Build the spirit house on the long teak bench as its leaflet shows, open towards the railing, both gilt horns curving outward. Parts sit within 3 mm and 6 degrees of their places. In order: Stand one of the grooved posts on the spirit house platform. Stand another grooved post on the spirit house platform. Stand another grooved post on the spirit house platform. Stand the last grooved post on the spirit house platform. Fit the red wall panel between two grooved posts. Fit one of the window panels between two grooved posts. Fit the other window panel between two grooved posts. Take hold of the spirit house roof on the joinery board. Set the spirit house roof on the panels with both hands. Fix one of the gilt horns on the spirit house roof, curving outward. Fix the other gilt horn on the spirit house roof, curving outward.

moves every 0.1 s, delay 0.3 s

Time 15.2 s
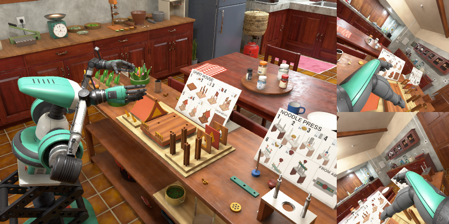C530 R462645542563520575577471443096t515488623i521606624m504606625r487607622l472604602e409679444 L435667652565518426425506435096t515512623i521394624m504394625r487393622l472396602e344736669

hold
R499497499 L499497500
R498491499e495491498 L498491499e498491499
R496483498500500499500e491481497 L497483498500500499500e495483497
R495476498e489472496 L496475498e493476494
R496474498e488467496 L497473499e495472494
R499472499501500500500e488465497 L499471499501500500500e496470494
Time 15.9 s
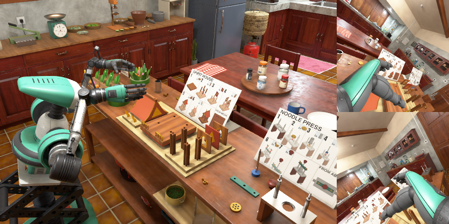C530 R462642542564520575576471443096t515488623i521606624m504606625r487607622l472604602e407675444 L435664652565518426425506435096t515512623i521394624m504394625r487393622l472396602e343732669

R500474500e489466498 L500474500e496471494
R500477501500500500500e490468498 L500477500e495474494
R500479500e491470498 L500478500e495476494
R500478500e492470498 L500478500e495475494
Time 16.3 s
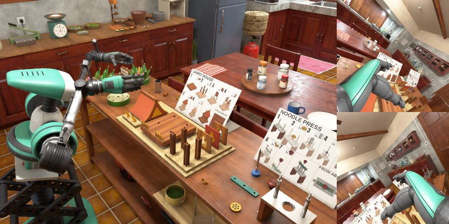C530 R461630542564519575576471442096t515488623i521606624m504606625r487607622l472604602e402661442 L433652651565518426424508435096t515512623i521394624m504394625r487393622l472396602e342720667

R500478500e492469498 L500477500e495475494
R500478500e492469499 L501479500e495475494
R500480500e493471499 L501481500e495477494
R501479500e494471499 L501479501e496476494
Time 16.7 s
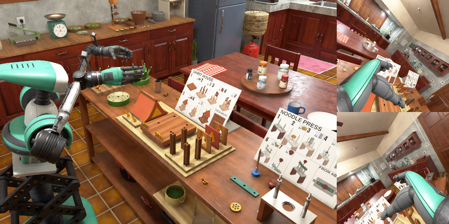C530 R461622542564519575576470443096t515488623i521606624m504606625r487607622l472604602e399652442 L433644651565518426424508435096t515512623i521394624m504394625r487393622l472396602e340713665

R501479500e494471499 L501479501e496476494
R501479500e494470500 L500479501e496476494
R501480501e495471500 L501480500e496476494
R501478501500500501500e495470501 L501479501e498475495
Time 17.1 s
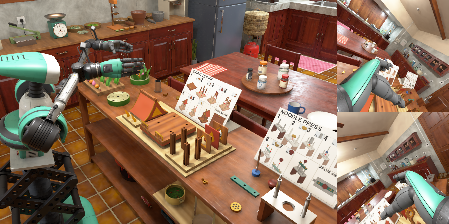C530 R461613542564519575576470442096t515488623i521606624m504606625r487607622l472604602e396640441 L434635652565518426424507435096t515512623i521394624m504394625r487393622l472396602e339702662

R502480501e496472501 L502480501499500501500e498477495
R502485501e498476500 L502485501e497480494
R502491501e500482500 L502492500e496487495
R502497501e501492500 L501498500e498495497
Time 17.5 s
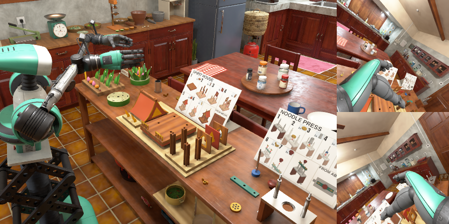C530 R461604542564519575576471442096t515488623i521606624m504606625r487607622l472604602e394625441 L434626652565518426424507435096t515512623i521394624m504394625r487393622l472396602e337690660

R501500500499500501500e501499500 L501501501
R501500500
hold
hold
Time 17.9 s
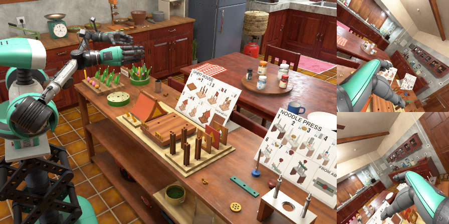C530 R462602542563520575577471443096t515488623i521606624m504606625r487607622l472604602e394620441 L435624652565518426424506435096t515512623i521394624m504394625r487393622l472396602e336687658

hold
B501496501
B503490501
B506482502
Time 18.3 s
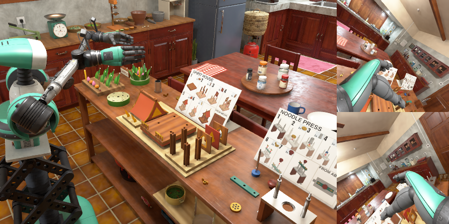C530 R462602542563521575577471443096t515488623i521606624m504606625r487607622l472604602e394620441 L435624652565518426424506435096t515512623i521394624m504394625r487393622l472396602e336687658

L503499496 B509476503
B511469505
B513462506
B515456507
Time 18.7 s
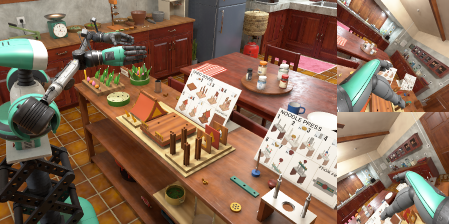C530 R465602540563521575577471443096t515488623i521606624m504606625r487607622l472604602e397620439 L437624650565518426425506434096t515512623i521394624m504394625r487393622l472396602e339687655

B517451507
B519446508
B521440509
B522437509
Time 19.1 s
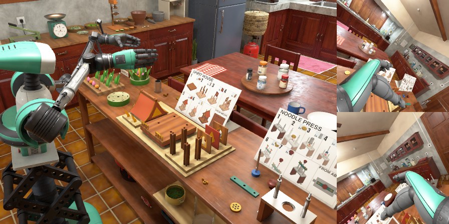C530 R480602529562521576578471445096t515488623i521606624m504606625r487607622l472604602e414620426 L450624638567518428426506433096t515512623i521394624m504394625r487393622l472396602e351687641

B523434509
B524431510
B525428511
B526427511
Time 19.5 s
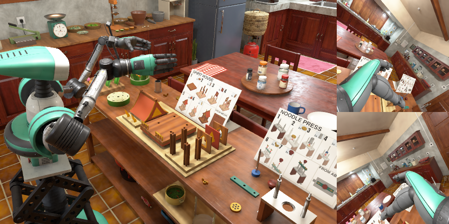C530 R500602514560521577579471447096t515488623i521606624m504606625r487607622l472604602e437620409 L467624622569518429428506431096t515512623i521394624m504394625r487393622l472396602e368687623

B526427511
B525428511
B525429510
B525430510
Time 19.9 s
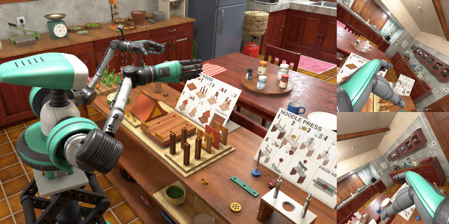C530 R524602497557521579581471449096t515488623i521606624m504606625r487607622l472604602e464620391 L488624605571518432430506429096t515512623i521394624m504394625r487393622l472396602e389687603

B524432510
B522435510
B521439509
B520444508
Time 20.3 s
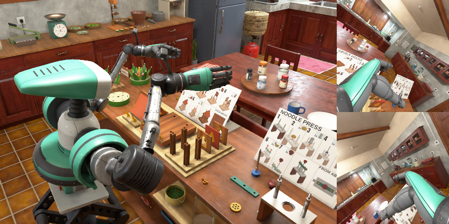C530 R544602484555521581582471451096t515488623i521606624m504606625r487607622l472604602e484620379 L505624590573518434432506427096t515512623i521394624m504394625r487393622l472396602e404687588

B518449507
B516454507
B514459506
B512466505
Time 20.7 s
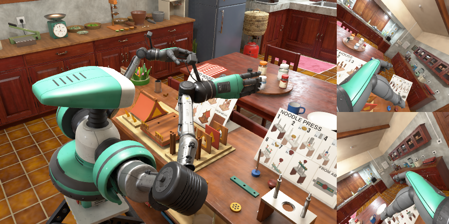C530 R567602470553521582584471453096t515488623i521606624m504606625r487607622l472604602e512620361 L525624575574518436434506425096t515512623i521394624m504394625r487393622l472396602e426687569

B509473504
B507480503
B504487502
B502494501
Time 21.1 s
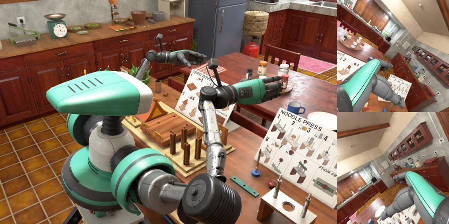C530 R578602464552521583584471455096t515488623i521606624m504606625r487607622l472604602e523620355 L535624568575518437435506424096t515512623i521394624m504394625r487393622l472396602e435687561

hold
hold
hold
hold
